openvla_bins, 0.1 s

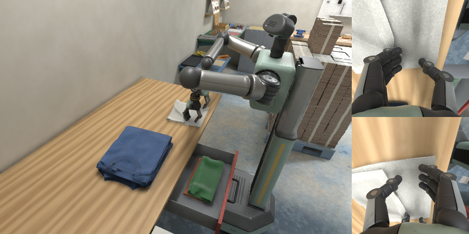R 183 -91 1484, -3 83 56, 92 24 -30, 36, tips 0 -28 144, 23 26 147, 0 26 147, -23 27 147. L 106 13 1327, -6 82 57, 87 32 -38, 37, tips 0 28 145, 23 -27 146, 0 -27 147, -23 -26 146. Base. Camera 1635, 3 -83 -55

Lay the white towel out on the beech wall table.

128 128 128 128 128 128 74 128 128 128 128 128 128 128 128 128 128 128 128 128 128 128 128 128 128 75 128 128 128 128 128 128 128 128 128 128 128 128 128 128 128
